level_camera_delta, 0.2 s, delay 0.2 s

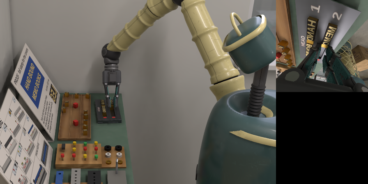R -64 951 1840, 7 88 -46, 99 0 15, 16. Base. Camera 997, 2 43 90, 100 -5 0

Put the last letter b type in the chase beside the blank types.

R499500500500500500515 B500500500
